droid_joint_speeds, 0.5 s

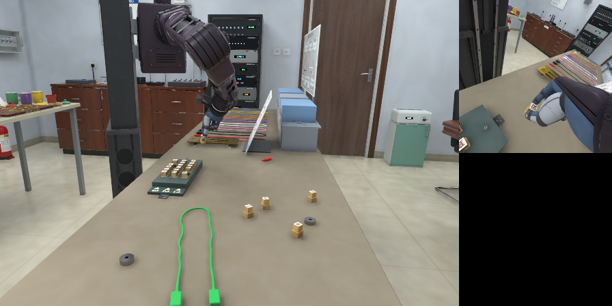R joints 20 80 -73 138 81 -40 -38, 159 -156 97, -29 3 -96, 9 100 1, 3, tips 13 28 105, 13 50 106, 5 37 57, -8 35 50, -18 34 46. Torso joints 752. Base. Camera -74 -1239 359, 28 92 -28, 96 -29 1

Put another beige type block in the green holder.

[-0.01, 0.22, -0.04, -0.14, 0.34, -0.59, -1.30, 1.00, 0.000, 0.000, 0.000, 0.000, 0.000, 0.000, 0.000, 0.000, 0.000, 0.000, 0.000, 0.000, 0.000, 0.000, 0.000, 0.000, 0.000, 0.000, 0.000]
